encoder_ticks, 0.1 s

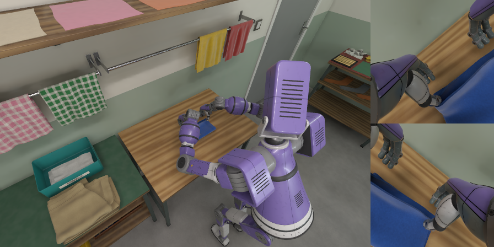R joints 82 31 -63 92 37 -75 49, 593 -95 83, -5 0 -100, 99 9 -5, 42, tips 15 18 124, 21 76 125, 4 75 125, -13 76 122. L joints 72 18 -45 88 23 -83 38, 603 66 84, -5 1 -100, -100 8 5, 41, tips 15 -19 124, 21 -75 126, 4 -75 125, -12 -76 122. Torso joints 435. Base. Camera -60 556 1052, 53 -39 -75, -57 -82 2
2983,2400,1328,3097,2465,1196,2603,42,15,18,124,21,76,125,4,75,125,-13,76,122,2866,2251,1537,3049,2312,1103,2475,41,15,-19,124,21,-75,126,4,-75,125,-12,-76,122,435,0,0,2048

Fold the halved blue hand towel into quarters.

2983,2400,1328,3096,2466,1196,2602,42,15,18,124,21,75,125,4,76,125,-13,75,122,2868,2250,1538,3048,2314,1101,2474,41,15,-19,125,21,-75,125,4,-75,125,-12,-76,122,435,0,0,2048
